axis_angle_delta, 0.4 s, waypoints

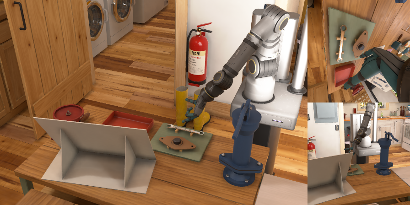R 353 -253 138, -22 -86 -45, 76 14 -63, 61, tips 13 -11 103, 13 89 104, 5 37 62. Base. Camera 1649 198 1035, -77 -36 -53, -41 91 -2

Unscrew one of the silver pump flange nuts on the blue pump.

position: 14.8 4.6 -0.2; rotation: 0.61 -0.69 0.39 30.5; gripper: 6.1; thumb: 0.0 0.0 0.0; index: 0.1 0.0 0.0; middle: 0.0 0.0 0.0
base: 0.0 0.0 -0.1
